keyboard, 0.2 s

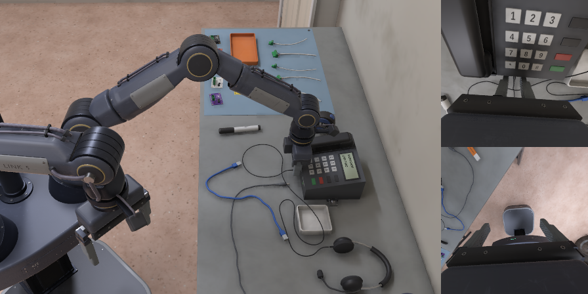R -184 758 492, 0 100 0, -69 0 -72, 110. L 224 1053 923, 0 100 0, 2 0 -100, 24. Camera 1888, 0 72 69, 100 0 0

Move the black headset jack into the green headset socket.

L> f4
